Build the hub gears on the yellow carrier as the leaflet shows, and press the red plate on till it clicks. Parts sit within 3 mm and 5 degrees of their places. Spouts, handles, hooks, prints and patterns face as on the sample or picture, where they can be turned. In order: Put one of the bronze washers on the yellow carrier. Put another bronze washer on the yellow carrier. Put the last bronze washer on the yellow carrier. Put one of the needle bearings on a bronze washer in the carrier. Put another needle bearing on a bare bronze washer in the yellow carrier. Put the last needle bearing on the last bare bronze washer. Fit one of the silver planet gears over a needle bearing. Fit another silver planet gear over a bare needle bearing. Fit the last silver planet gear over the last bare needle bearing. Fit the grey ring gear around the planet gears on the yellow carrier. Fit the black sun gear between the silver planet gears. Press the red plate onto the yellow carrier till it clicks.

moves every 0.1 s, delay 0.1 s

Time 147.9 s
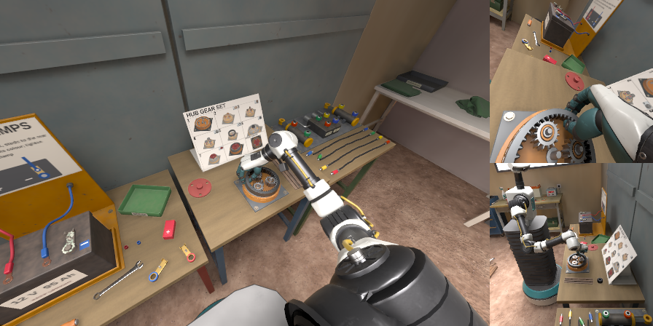C546 R507642368490599496401490496008t515536623i524558625m507559626r490543555l478542550e567607301

hold
hold
Ri497486495m499484492
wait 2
R500499499t501515495i499493498m499492497
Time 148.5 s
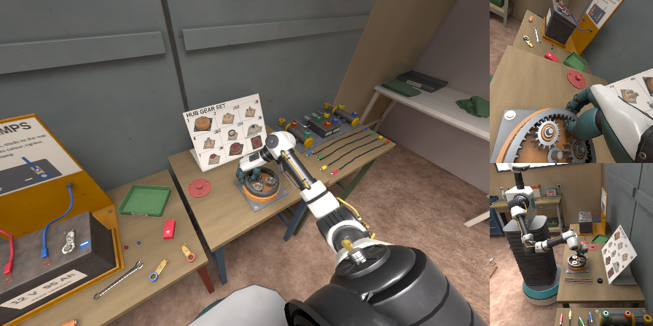C546 R507643368492600496400492496008t515536623i524558626m507559626r490543555l478542550e565608301

Rt499500500i500500499m499500500
R500499499500500500500t500498500i500502500m499502500
R500499499t500497500i500504500m500505500
Rt500493500i500508500m500509500r500499502l500499501
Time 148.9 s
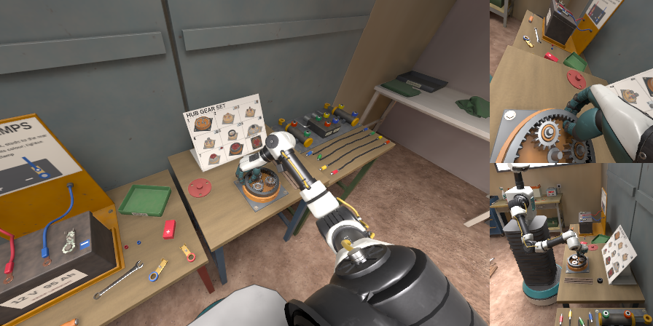C546 R507643368492600496400492496011t515533624i524560626m507559626r490543555l478542550e565608301

Rt500493500m500509499r500498506l501498505
Rt500496500i500504499m499507499r500499505l501499504
Rm499501499r500498504l501498504
R499494499i500499500m500498500r500499505l501499504
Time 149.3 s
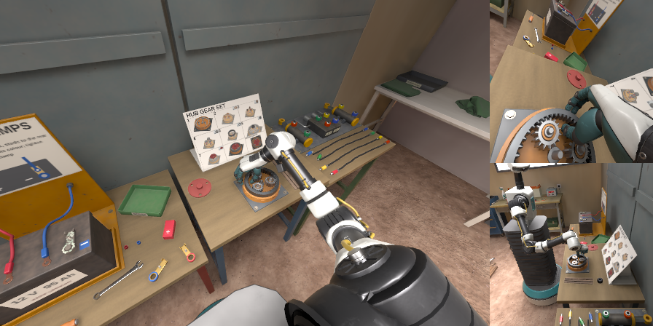C546 R507643368492600496400492496026t515527624i524567626m507569625r490541560l478540554e565608301

R499486499l500499504
R500478499r500501503
R500474498m500499500r500500502l500500502
R500478499
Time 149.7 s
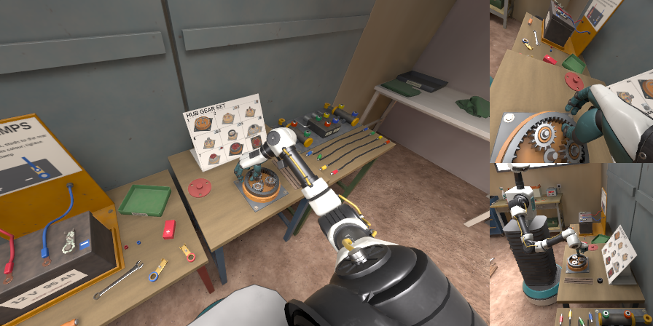C546 R507637368492600496400492496024t515527624i524566626m507567625r490540565l478539559e566606302

Rr500500501
R500496499
hold
hold
hold
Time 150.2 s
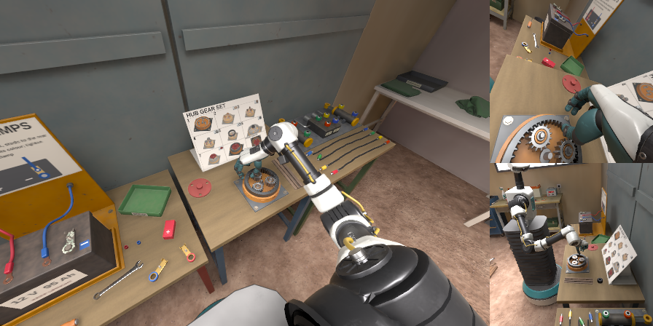C546 R507634368492600496400492496024t515527624i524566626m506566625r490540566l478539560e568604304

hold
R500499500
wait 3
Rt500499501i500502501m500499500
Rt500491502i499512502m499493496
Rt500477502i498526502m499481478
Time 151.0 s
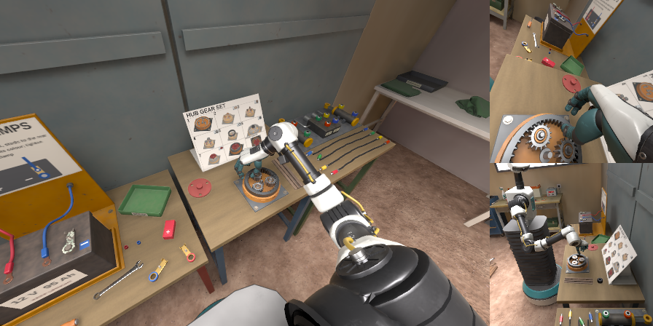C546 R507634368492600496400492496025t515526624i524567626m506566625r490540566l478539560e568604304

Rt500468500i495531499m499479461
Rt500473498i492528496m499486460
Rt500481497m500496473
Rm501499489
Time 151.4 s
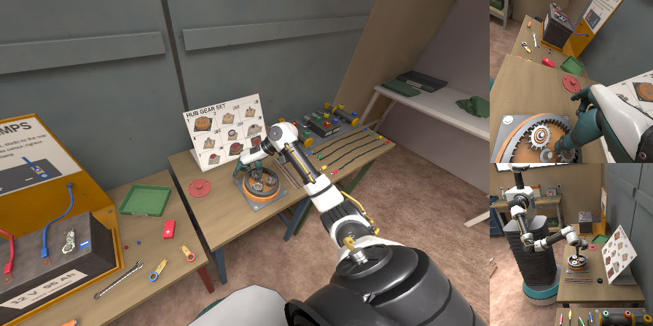C546 R507634368492600496400492496063t515495625i518602625m505543584r490540566l478539560e568604304

Rm501500494
hold
Rt500502501i500497501
R500492500500502500500t500515501i500484500
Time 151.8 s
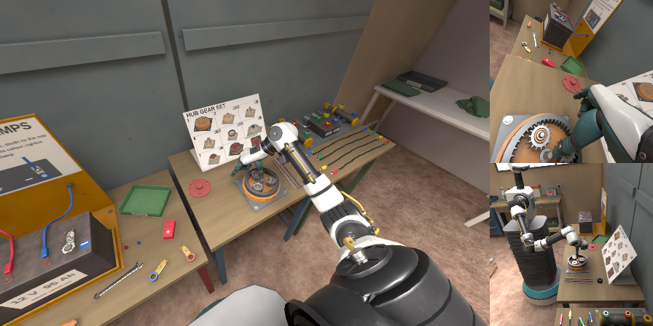C546 R507634368492600496400492496071t515488623i515606624m506543575r490540566l478539560e568604304

R502483503500504500500i500484500
R506480509501508500500i500487495
R510484516501514499500i500486483
R512490520500518499500
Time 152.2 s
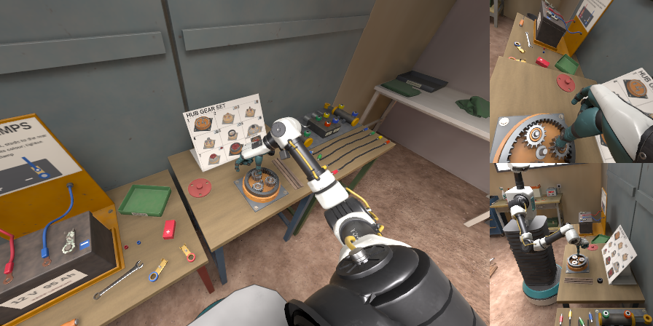C546 R508629370492600497400492503049t515502626i516589623m506544575r490540566l478539560e570602305

R513495522500519499500t500499497i500497492
R513499522501519499500t500504494i500500497
R513501522501519499500t500510486
R513500522500519499500t501511488i500499500
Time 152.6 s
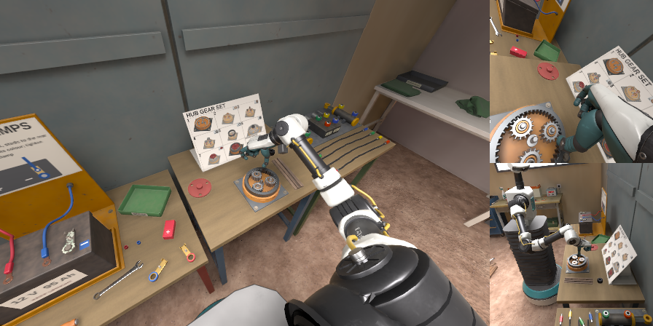C546 R514627381493600499405493531039t516507622i516579609m506543575r490540566l478539560e573600305

R513500522500520498500t501506499i501496498m500500498r500500499l501500499
R513500522500520498500t499496503i500499499m500500499r500500501l501500500
R513500522501520498500t499501495r500500501
R513500522501519499500t499501495i500499500r500500501
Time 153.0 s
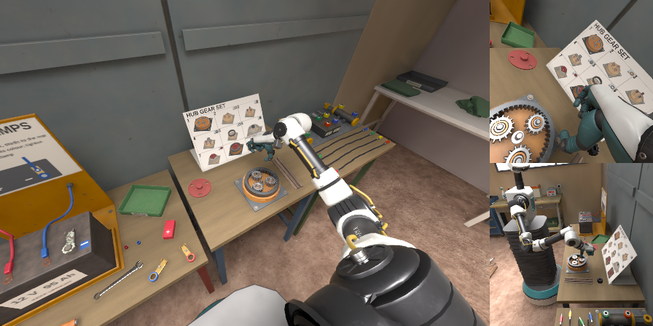C546 R520628391495600500418495557032t516513617i516576607m506544573r490540566l479539559e572600306

R513500522500519499500t500506496i501496499m500500498r500500497l500501498
R514500522500520499500t500499499i500500499m500500501r500500499l500501500
R513500522500519498500t501500496i500502500
R513500522500519498500r500500501l500500501
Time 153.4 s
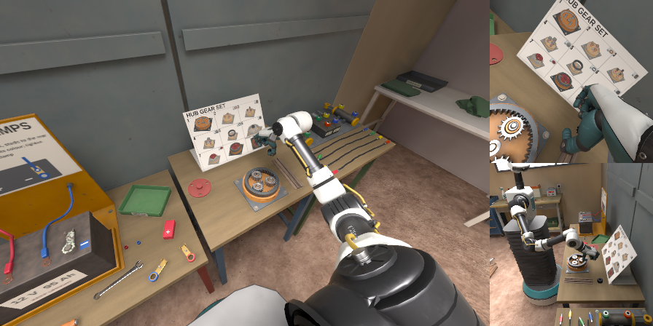C546 R526629400496600501437496577028t516516611i516575607m506543573r490540565l479540559e568601307

R512499523500519499500r500500501
R513500523500520499500
R513500522500520498500
R514501522500520498500
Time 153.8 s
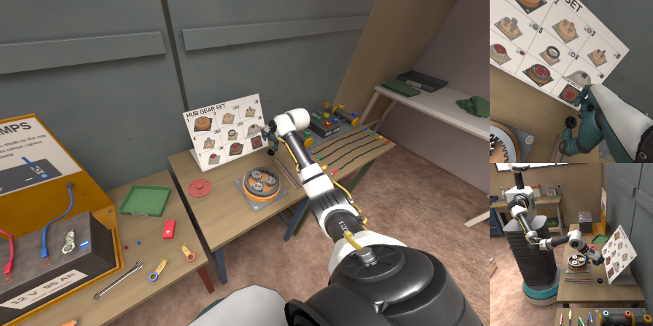C546 R532630410498600501460498592030t516516607i516577607m506543574r490540566l479539559e560601311

R513503522500519499500
R513510521500519499500
R512520520500518499500
R509526515500513499500
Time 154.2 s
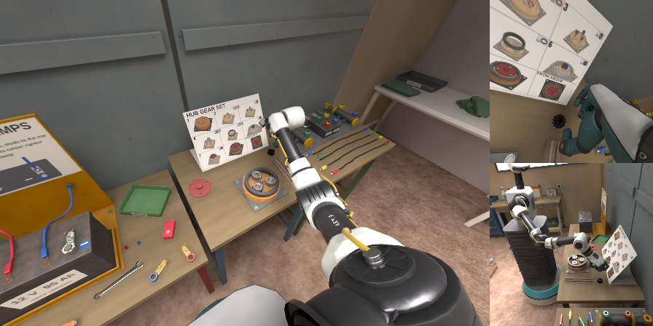C546 R537632419499600501483499599030t516516607i516577607m506543574r490540566l479539559e551599316

R505526508500507499500
R501518501
hold
R500500498
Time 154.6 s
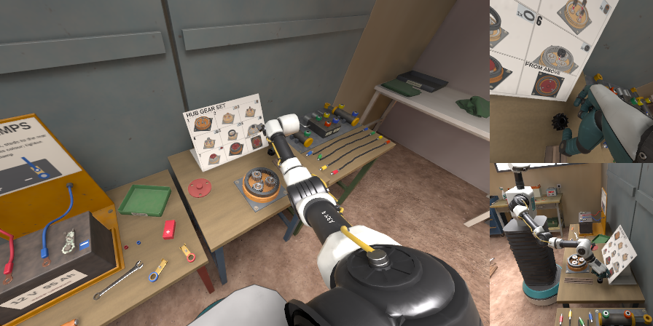C546 R539643423500600500496500600030t516516607i516577607m506543574r490540566l479539559e545597318

hold
hold
R500503498
R500508498
R500513498
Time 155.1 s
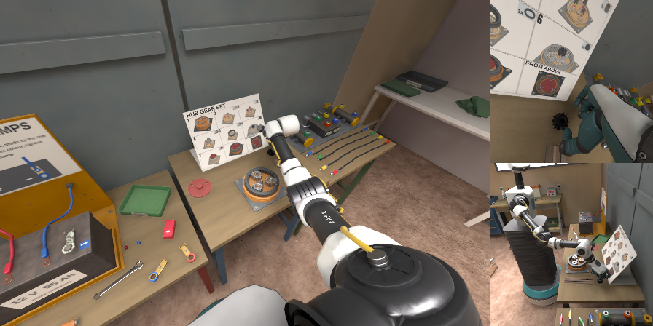C546 R540644423500600500496500600030t516516607i516577607m506543574r490540566l479539559e545598318

R500514498
R500513498
R500511498
R499507499
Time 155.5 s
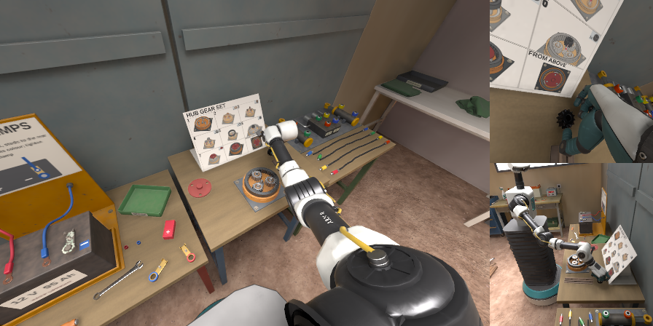C546 R540649423500600500496500600030t516516607i516577607m506543574r490540566l479539559e543598318

R499503499
hold
hold
R500498498
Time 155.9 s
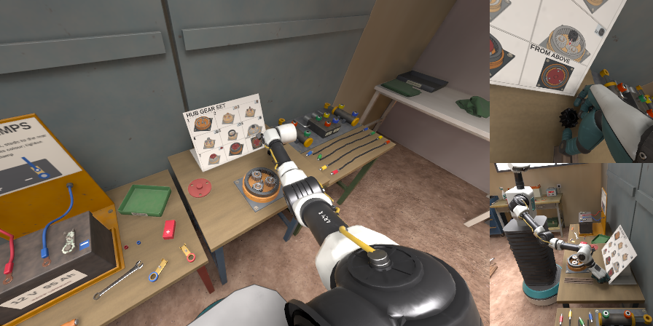C546 R540653423500600500496500600030t516516607i516577607m506543574r490540566l479539559e542598318

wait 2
Rt501511499i501489500
Rt501512499
Rt501511499i501488500
Rt500503500i500500501
Rt499498499i501497499m500500499r500500499
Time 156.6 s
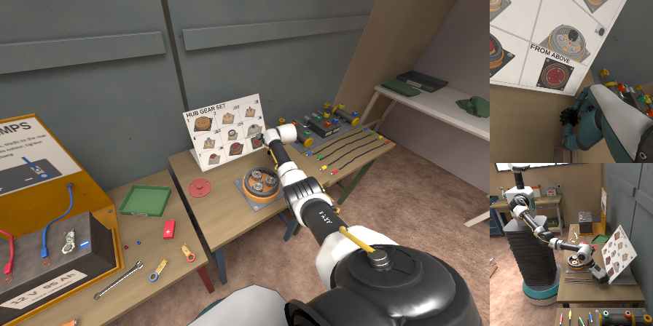C546 R540653423500600500496500600018t517523607i517569608m506543574r490540566l479539559e542598318

Rt499501498i501494497m500500497r500500497l500500498
Rt500503498i502492496l501500497
Rt500505498i501494497m500500497r500500497
Rt500508498i501491497m500500497r500500497l501501498
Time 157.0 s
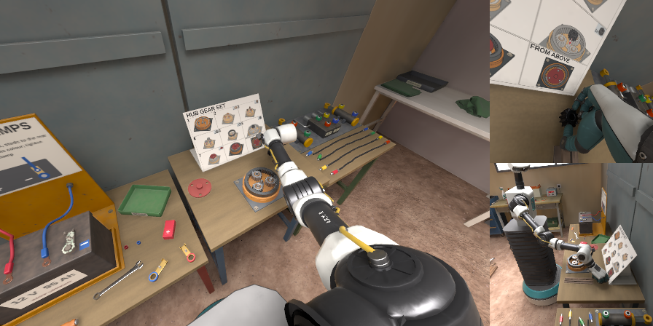C546 R540653423500600500496500600019t517522607i517568608m506544572r490540564l479540558e542598318

Rt500505499i501493498m500500497r500500497l500500498
Rt499502499i500494499m500500497r500500497l500500498
Rm500500497r500500497l500500498
Rm500500497r500501498l500501498
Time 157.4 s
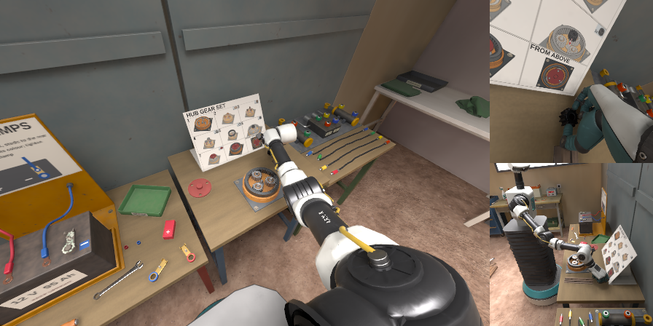C546 R540653423500600500496500600018t517523607i517569608m506544569r490540561l479540555e542598318

Ri501495498
hold
Rm500501499r499501499
R499497498
R499495498
R500492498
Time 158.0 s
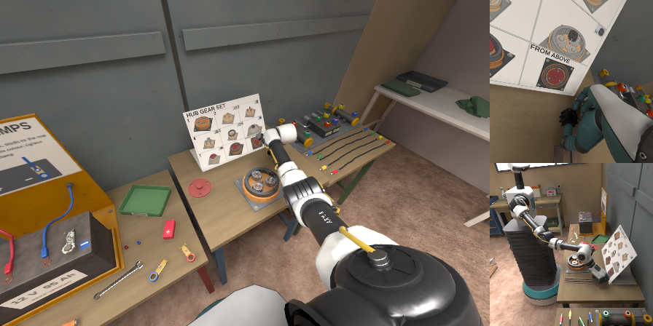C546 R540653423500600500496500600019t517523607i517569608m506544565r490541558l478541553e542598318

R500487498
R500483499
R500481499
R500481499t499503498i501494497r500501499l500500499
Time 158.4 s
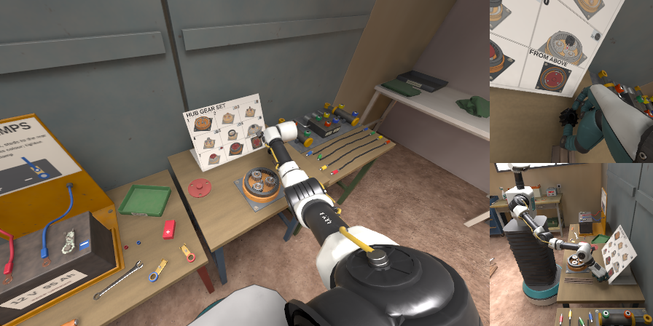C546 R539649423500600500496500600019t517523607i517569608m506545565r490541558l478541553e543598318

R500482498t499504498i501493497m500500499
R500487498t499505498i501492497l500501499
R500492498t500506498i502491496m500500498r500501499l500501499
hold
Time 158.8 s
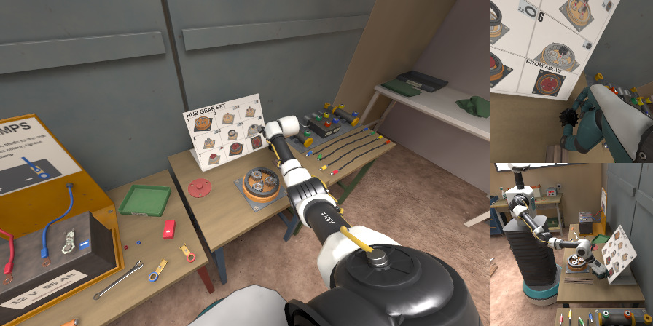C546 R540644423500600500496500600019t517523607i517569608m506545564r490542557l478541552e545598318

Rt500507497i502490496r500501499
hold
R499496498
R499486497
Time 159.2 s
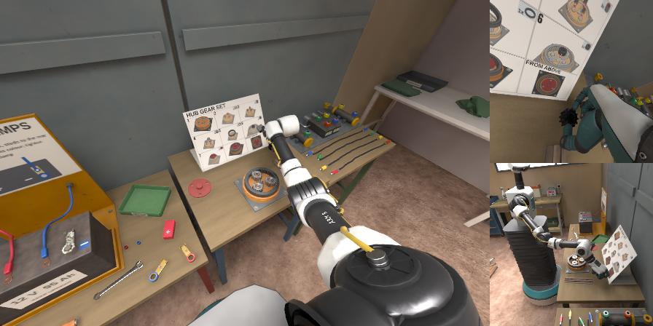C546 R540643423500600500496500600019t518523607i518568608m506545563r490543556l478542551e545598318

R498476494
R495467483500499500500
R491467468500498500500
R487476455500497500500
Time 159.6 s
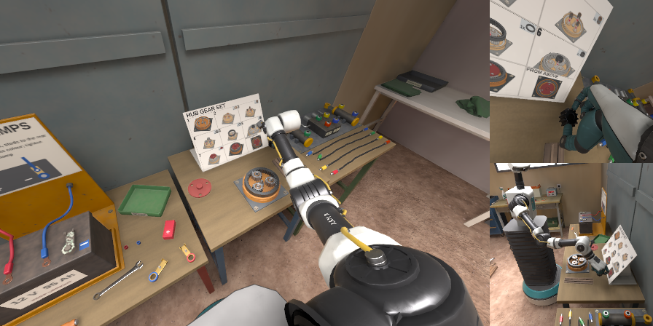C546 R538636420500600500495500600019t518523607i517568609m506545563r490543556l478542551e548599316

R484487447499497500500
R483493444499497500500
R483494443499497501500
R483494443499497501500
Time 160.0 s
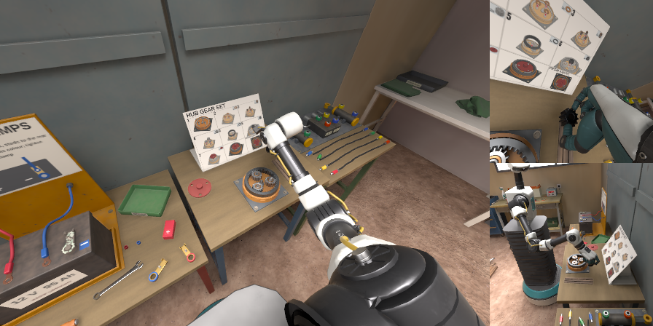C546 R533629403501600501492499600019t518523607i517568609m506545563r490543556l478542551e560608304

R483495444499497500500
R483499446499497500500
R484505451499497500500
R489513466
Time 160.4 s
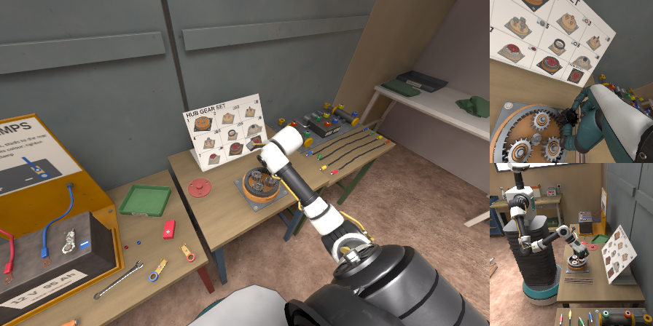C546 R526628379500600501487499599019t518523607i517568609m506545563r490543556l478542551e569613292

R494518482
R498512493
R499504498
hold
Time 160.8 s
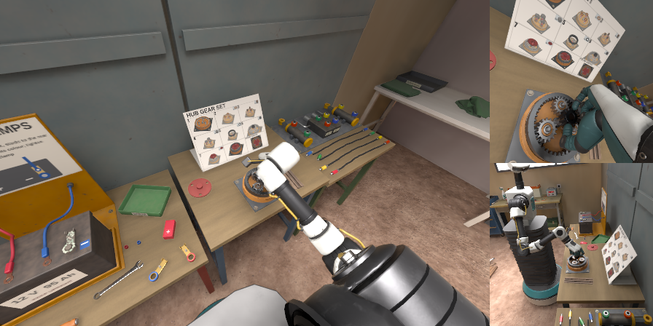C546 R523634369500600500486500599019t518523607i517568609m506545563r490543556l478542551e568617284

R499498499
hold
hold
R499502499500499500500
R499507499
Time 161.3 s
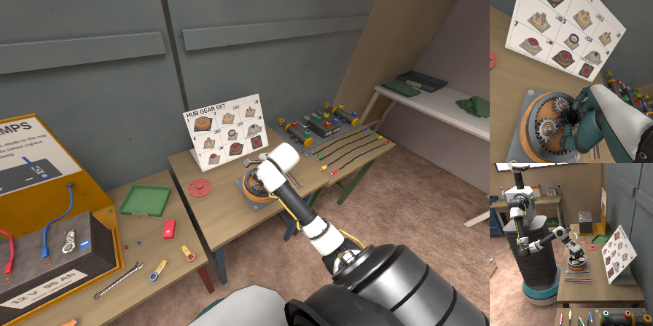C546 R523634369500600500486500599019t518523607i517568609m506545563r490543556l478542551e568617283

R499508499
R500506499
R500504499
R500503499
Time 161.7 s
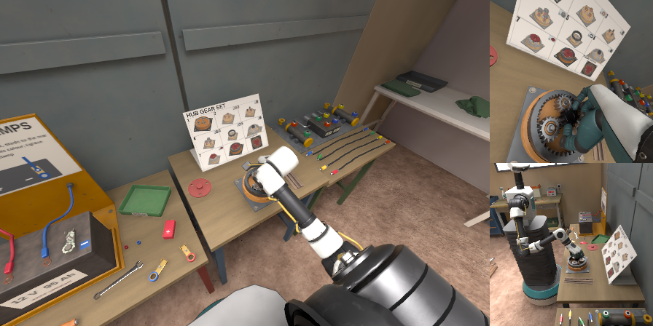C546 R523638369500600500485500599019t518523607i517568609m506545563r490543556l478542551e567618282

R499502499
R499501499
R500500499
hold
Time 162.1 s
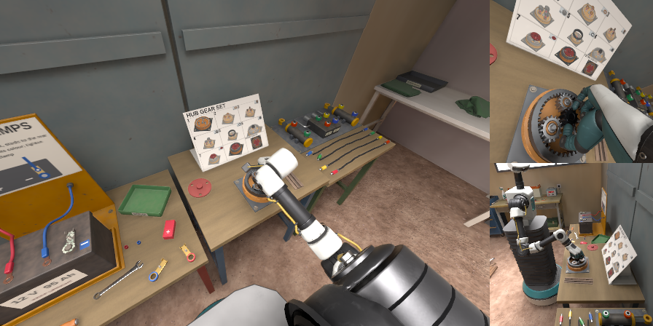C546 R523640369500600500485500599019t518523607i517568609m506545563r490543556l478542551e567619281

hold
R499498499
hold
R499499499
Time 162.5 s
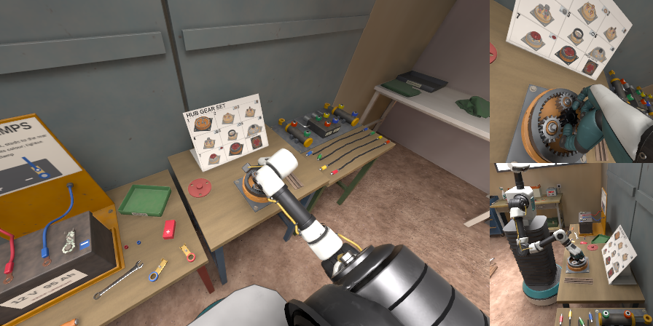C546 R523640369500600500485500599019t518523607i517568609m506545563r490543556l478542551e567619281

R499502499
R499504499t498507498i501490495
R499504499
R500502499
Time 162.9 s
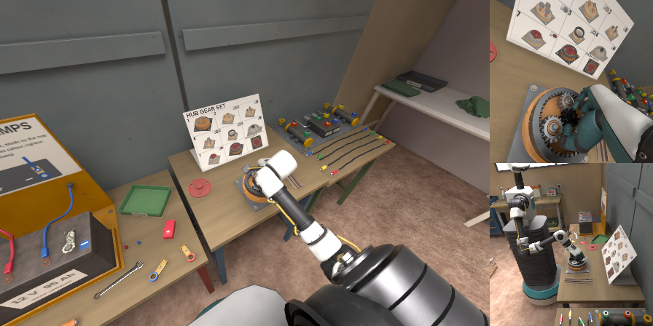C546 R523642369500600500485500599019t517523607i517568609m506545563r490543556l478542551e566619280

R500500499
hold
hold
R499499499500496500500
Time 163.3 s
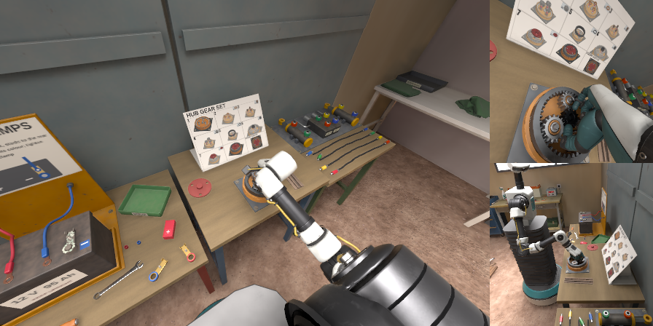C546 R523643370500600500485500599019t517522608i517568608m506545563r490543556l478542551e566619280

R499498499500491500500
R500498499500488500500
R500498499500489500500
R500498498500493500500
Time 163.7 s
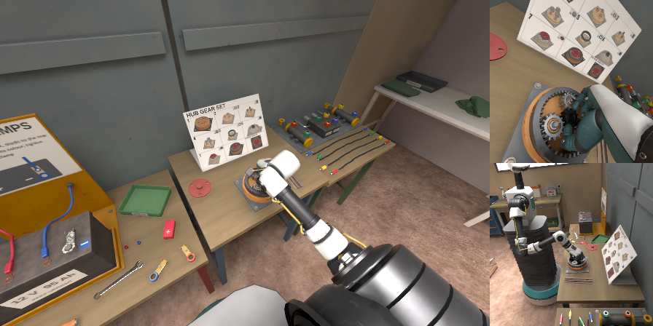C546 R523643370500600500475500597019t517522608i517568608m506545563r490543556l478542551e570617281

R499498498
hold
hold
R499499499t499504498i501495498
Rt501500500i500499500
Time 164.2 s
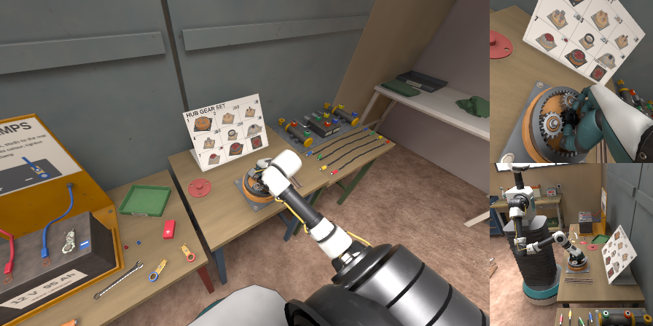C546 R523643369500600500469500595019t517522608i517568608m506545563r490543556l478542551e572616281

Rt500498500i500502500
Rt499495500i499504500
Ri499508500m500499503r500499502l500500501
Ri499509500m500500506r500500504l501497503
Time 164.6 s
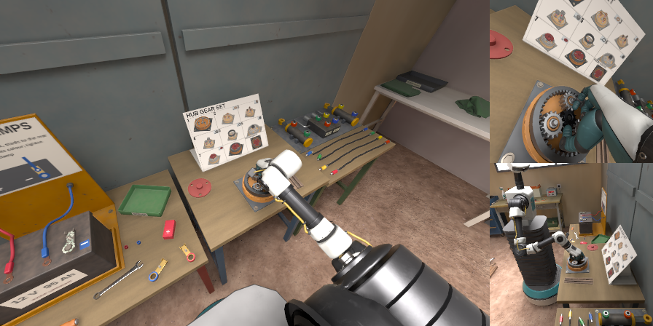C546 R523643370500600500469500595023t517519608i517569608m506545563r490543556l478542551e572616281

R499499499t499499499i499508500m500500506r500499504l500499503
Ri499506500m500500506l501498505
R499495500t500501499m500500505r500497504l501499504
R498488500m500499505r500498504l501499504
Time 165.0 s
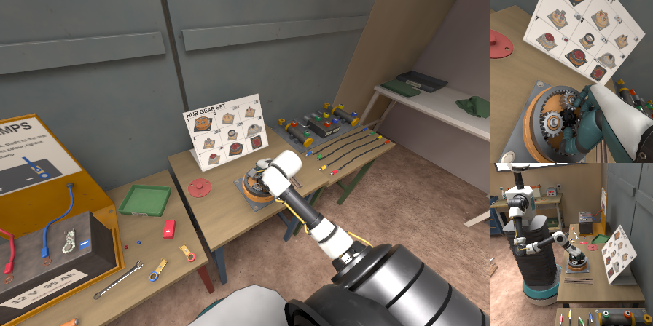C546 R523643369500600500469500595027t516517607i516576607m506544569r490542560l478540555e573616281

R498481500r500499504
R499478499i500498500r500500502l500500502
R500482499i501497500r500500502
R500489499
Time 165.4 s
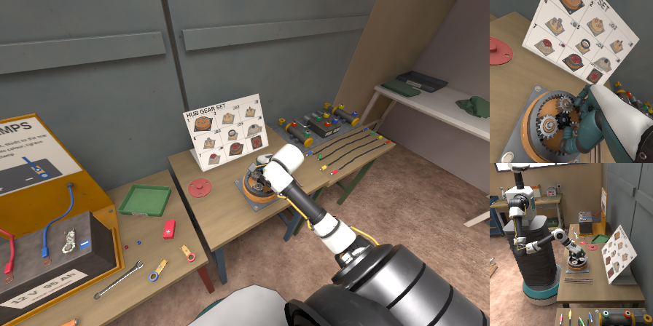C546 R523636369500600500469500595027t516518607i516578608m506543574r490540565l478539559e575614284

Ri500498500
hold
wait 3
R499499500
hold
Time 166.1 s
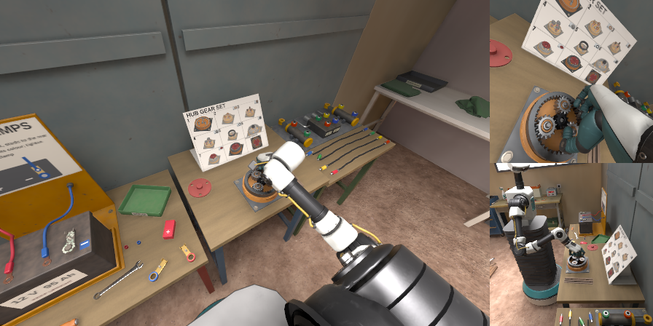C546 R523635369500600500469500595026t516518607i516575608m506543574r490540566l478539560e576612285

hold
R499498499
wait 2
Rt500499501i500501502m500500501
Rt501495508i500507510m499501511
Rt502486515i503518516m499510531
Rt498476516i503526514m499538547
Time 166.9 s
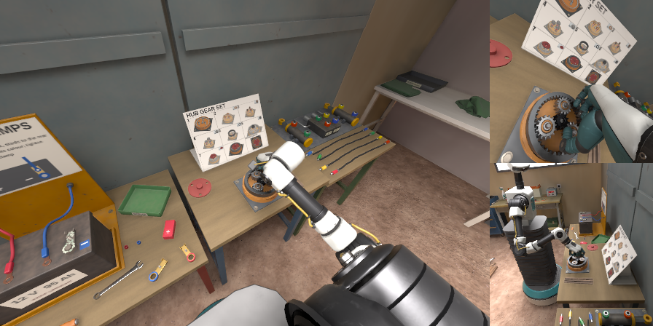C546 R522635370500600500469500595028t517517609i516578611m506543577r490540566l478539560e575613285

Rt498476509i505519507m501560539
Rt500484501i505508501m501546520
Rt499492498i505503499m501527502
Ri503503499m501512499
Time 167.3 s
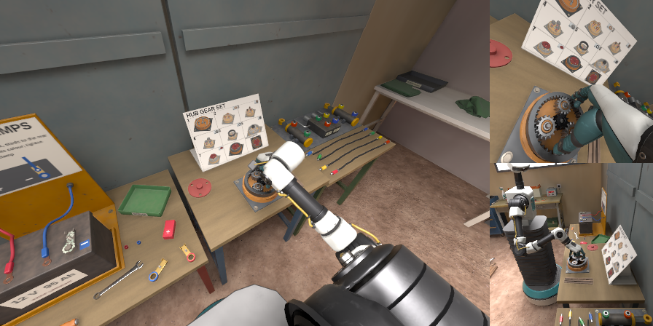C546 R522635370500600500469500595092t516491624i521603625m506595626r490540566l478539560e575613285

hold
Rt500504501i500498501m500497500
R496492499500499500500t500517502i500484502m500488500
R492483499500497500500i500484501
